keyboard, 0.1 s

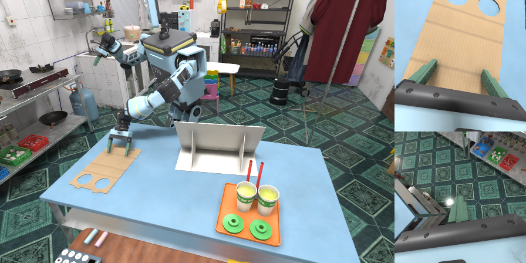R -754 476 1652, -50 77 -39, -62 0 79, 0. L -439 768 975, -16 78 -60, -97 0 25, 100. Base. Camera 1627, 0 54 84, 100 0 0

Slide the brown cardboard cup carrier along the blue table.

L> d5 w20 i1
